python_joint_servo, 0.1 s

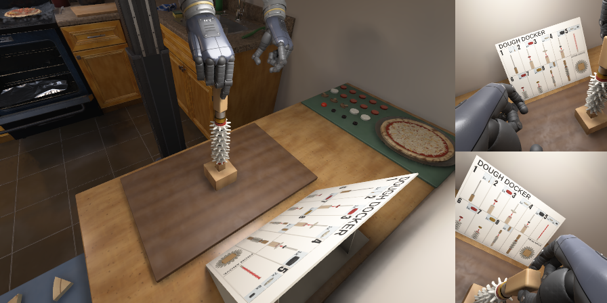R joints 15 93 -94 94 56 -84 90, 522 -10 351, 0 1 -100, 99 -15 0, 11, tips 15 28 124, 15 66 125, 7 43 67, -10 40 59, -21 40 54. L joints 79 80 -101 120 63 -44 56, 441 192 316, 0 -41 -91, -100 0 0, 30, tips 16 -16 107, 16 -78 108, 6 -44 74, -10 -40 66, -22 -39 59. Torso joints 745. Base. Camera 878 -225 584, -57 39 -72, 55 84 2
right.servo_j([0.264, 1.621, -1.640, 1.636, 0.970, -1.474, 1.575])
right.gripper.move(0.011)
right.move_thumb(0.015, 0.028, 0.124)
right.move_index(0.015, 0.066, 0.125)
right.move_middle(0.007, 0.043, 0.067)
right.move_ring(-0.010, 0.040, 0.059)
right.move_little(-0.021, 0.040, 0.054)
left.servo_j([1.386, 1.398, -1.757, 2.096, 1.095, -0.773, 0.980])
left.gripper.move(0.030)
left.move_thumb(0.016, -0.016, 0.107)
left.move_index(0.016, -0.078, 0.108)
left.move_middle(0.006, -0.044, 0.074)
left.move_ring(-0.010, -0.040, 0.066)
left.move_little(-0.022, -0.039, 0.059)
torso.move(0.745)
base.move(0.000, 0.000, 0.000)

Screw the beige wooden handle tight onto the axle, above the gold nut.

right.servo_j([0.091, 1.639, -1.641, 1.467, 1.046, -1.752, 1.927])
right.gripper.move(0.000)
right.move_thumb(0.017, 0.044, 0.119)
right.move_index(0.017, 0.050, 0.120)
right.move_middle(0.007, 0.043, 0.065)
right.move_ring(-0.010, 0.041, 0.057)
right.move_little(-0.021, 0.041, 0.052)
left.servo_j([1.385, 1.413, -1.739, 2.102, 1.118, -0.783, 0.980])
left.move_middle(0.006, -0.044, 0.073)
left.move_ring(-0.010, -0.041, 0.065)
left.move_little(-0.021, -0.039, 0.059)
torso.move(0.738)
